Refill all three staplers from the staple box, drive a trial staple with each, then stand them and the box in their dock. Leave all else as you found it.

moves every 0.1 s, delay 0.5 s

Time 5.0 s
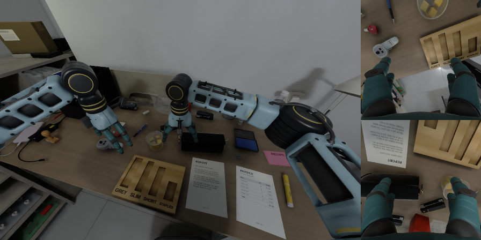C542 R500599334500600500400500500112t519434631i519566631m481566631r481434631e569552302 L441586321500600500582500443112t519566631i519434631m481434631r481566631e386555274 E500542

hold
hold
R511499504500508500500t500504500i500496500m500496500r500504500 Lt500495500i500505500m500505500r500495500
R521499509500517500500t500512500i500488500m500488500r500512500 Lt500488500i500512500m500512500r500488500
R533500515500527500500t500512500 L502499499t500488500i500512500m500512500r500488500
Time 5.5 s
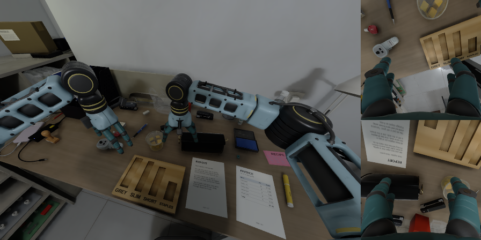C542 R500599334500600500400500500112t519434631i519566631m481566631r481434631e569552302 L441586321500600500582500443112t519566631i519434631m481434631r481566631e386555274 E500542

R540500519500534500500t500511500i500489500m500489500r500511500 L504499500500501500500t500489500i500511500m500511500r500489500
R545500521500537500500t500511500i500490500m500489500r500510500 L515501503500504500500t500489500i500511500m500511500r500489500
R546500521501538500500t500511500i500489500m500489500r500511500 L529505507500507500500t500489500i500511500m500511500r500489500
R546500521501538500500t500511500i500490500m500490500r500510500 L545508512500511501500t500489500i500511500m500511500r500489500
R546500521500538500500t500511500i500490500m500490500r500510500 L556510515500514501500t500489500i500511500m500511500r500489500
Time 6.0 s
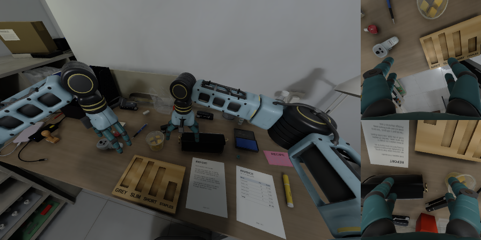C542 R506599337500600500401500517096t519445631i519556632m481556632r481444632e573553301 L441586321500600500582500443095t519555631i519444631m481444631r481556631e386555274 E500542

R546500521500538500500t500511500i500489500m500489500r500511500 L563511517500516500500t500489500i500511500m500511500r500489500
R546500521500538500500t500505500i500489500m500489500r500511500e516496493 L565512517501517499500t500495500i500511500m500511500r500489500e546492536
R546499521500538500500t500504499i500496499m500496499r500504499 L565512517501517499500t500495500i500505500m500505500r500495500e549491531
R546499521501539499500t500501499 L564512517501517500500i500505500m500505500r500495500e553493528
R546499521501539499500t500507498i500491498m500491498r500509498 L565512517501517500500t500491498i500511497m500511497r500488497e557498525
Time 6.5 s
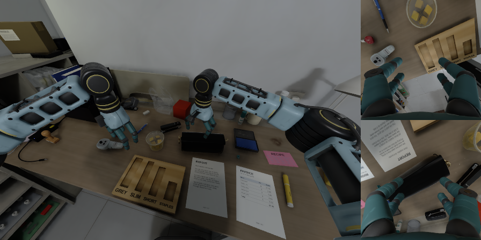C542 R525599347500600500426500568064t519461632i519542632m481542632r481458632e584554298 L454589325499600499575500433063t519538631i519459631m481459631r481541632e395556284 E500542

R545500521500538499500t500501500i500497500m500497500r500503500 L565512518501517499500t500499499i500502499m500502499r500498499
R544499521500537500500t500506500i500490499m500490499r500510499 L564511518501517499500t500501500r500501500
R542499520501536500500t500497501i500502501m500502501r500498501 L560511516501516499500i500497501m500497501
R535499516501530500500 L550509513501513499500
R526500511501522499500 L537507509501510499500
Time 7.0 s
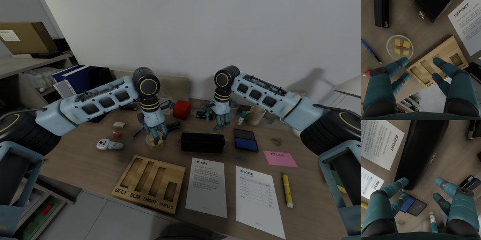C542 R547599357500600500482500598043t519471630i519530630m481530630r481470630e590553295 L485595334499600499553500415038t519527631i519473630m481473630r481526630e417554298 E500542

R514499506500513499500t500499500i500502500r500498500 L521504505
R505499502
hold
hold
L499499499
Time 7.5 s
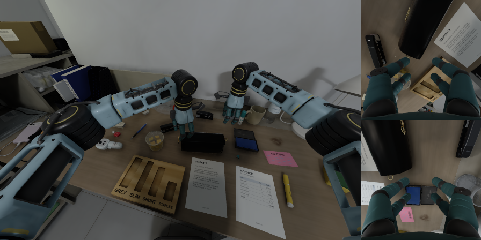C542 R563599365499600500527500596046t519469631i519531631m481530631r481469631e591553294 L507599340499600499535499406043t519529631i519471631m481471631r481529631e440554302 E500542

hold
hold
hold
R498498498 L497499499
hold
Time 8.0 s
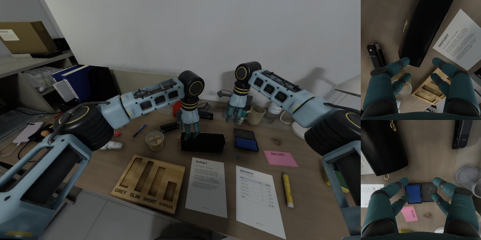C542 R564599366500600500530500595046t519469631i519531631m481531631r481469631e591553294 L508599341499600499534500406043t519529631i519471631m481471631r481529631e443554302 E500542

hold
R499499498
hold
hold
hold
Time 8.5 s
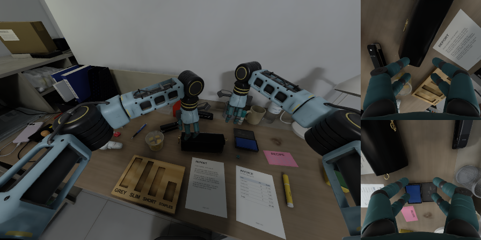C542 R563599365500600500530500595046t519469631i519531631m481531631r481469631e591553294 L508599341499600499534500406043t519529631i519471631m481471631r481529631e443554302 E500542

B506502501
B517506504
L498501502 B528511507
B537515509
B543517510
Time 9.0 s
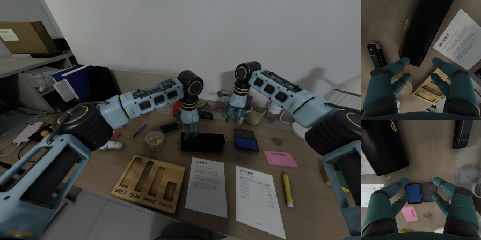C542 R563598365500600500530500595046t519469631i519531631m481531631r481469631e591553294 L508599341499600499534500406043t519529631i519471631m481471631r481529631e442554302 E500542

B546518511
R500498497501500500500 L500498497 B544517511
B540516509
B533513508
R500498497 B523509506
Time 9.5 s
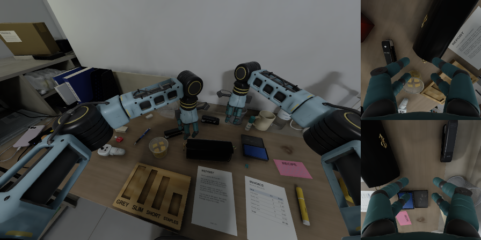C542 R563599366500600499530501595046t519469631i519531631m481531631r481469631e592553292 L508599341500600499534499406043t519529631i519471631m481471631r481529631e444554300 E500542

B512504503
hold
hold
hold
hold
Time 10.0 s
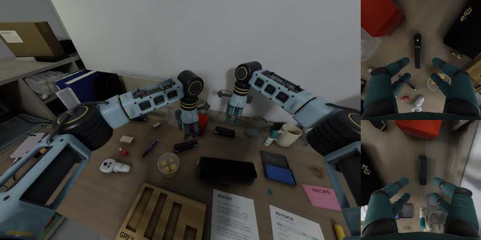C542 R563599365500600500530500595046t519469631i519531631m481531631r481469631e592553293 L508599340500600499534499406043t519529631i519471631m481471631r481529631e443554301 E500542

hold
hold
hold
R499501498 L499501498
R499513498 L499513498
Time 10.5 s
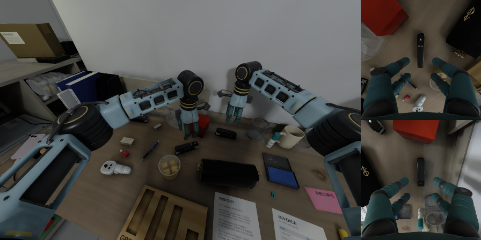C542 R563599365500600500530500595046t519469631i519531631m481531631r481469631e591553294 L508599341499600499534500406043t519529631i519471631m481471631r481529631e443554302 E500542

R499526499 L498526498
R499537499 L498537498
R499542498 L498542498
R499541498 L498540497501500499500
R499536498 L498536497
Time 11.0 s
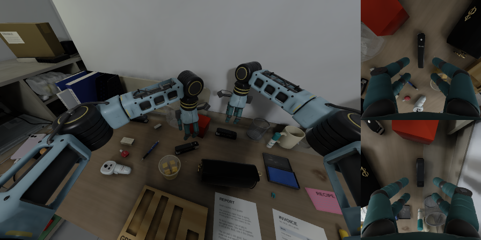C542 R563600365500600500530500595046t519469631i519531631m481531631r481469631e592553294 L508600341500600499534500406043t519529631i519471631m481471631r481529631e442555302 E500542

R499530498 L498530498
R499524498 L498525498
R500516498 L499516499
hold
hold
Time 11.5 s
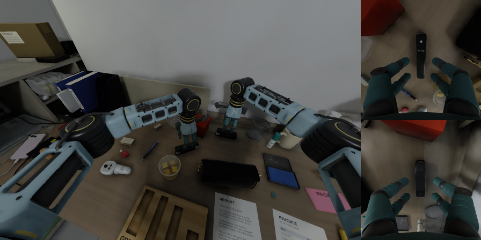C542 R563618365500600500530500595046t519469631i519531631m481531631r481469631e592561294 L507618340500600500534500406043t519529631i519471631m481471631r481529631e441563302 E500542

R499499499
hold
hold
Rt500512500i500488500m500488500r500512500 Lt500488500i500512500m500512500r500488500
hold
